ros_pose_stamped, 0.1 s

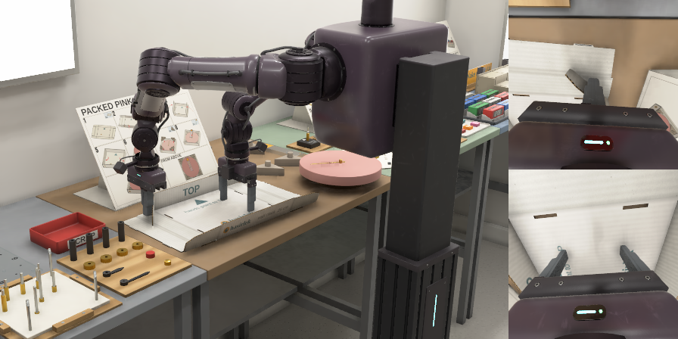R 459 57 15, 0 0 -100, -100 -3 0, 100. L 540 302 28, 2 0 -100, 100 3 2, 0. Base. Camera -1013 1342 802, 69 -64 -33, -67 -74 1
right_pose: {position: {x: 0.4592, y: 0.0573, z: 0.0148}, orientation: {x: 0.718, y: -0.696, z: 0.001, w: 0.001}}
right_gripper: {position: 0.1004}
left_pose: {position: {x: 0.5400, y: 0.3015, z: 0.0283}, orientation: {x: 0.695, y: 0.719, z: 0.004, w: 0.007}}
left_gripper: {position: 0.0000}
base: {forward: 0.0000, left: 0.0000, turn_left: 0.000}

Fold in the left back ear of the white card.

right_pose: {position: {x: 0.4585, y: 0.0570, z: 0.0043}, orientation: {x: 0.718, y: -0.696, z: 0.001, w: 0.001}}
left_pose: {position: {x: 0.5212, y: 0.2578, z: 0.0267}, orientation: {x: 0.696, y: 0.718, z: 0.001, w: 0.005}}
base: {forward: 0.0001, left: 0.0001, turn_left: 0.000}
